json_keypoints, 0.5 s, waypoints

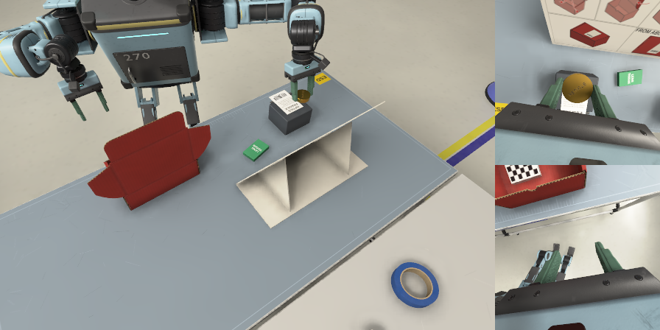R 382 -181 154, 18 9 -98, 43 -90 0, 65. L 419 511 161, 20 7 -98, 32 -95 -1, 52. Base. Camera 1226 176 879, -60 11 -80, 17 99 0
{"right": {"points": [360.0, -191.8, 271.5, 363.9, -142.7, 154.1, 400.3, -219.6, 154.0]}, "left": {"points": [394.7, 501.6, 277.7, 430.5, 476.4, 160.3, 407.7, 544.8, 160.8]}, "base": [0.0, 0.0, 0.000]}

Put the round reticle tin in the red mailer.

{"right": {"points": [359.7, -191.7, 271.4, 363.7, -142.5, 154.0, 400.1, -219.3, 153.8]}, "left": {"points": [422.1, 322.7, 293.6, 457.0, 301.9, 176.5, 435.3, 360.2, 176.2]}, "base": [0.0, -0.2, 0.000]}
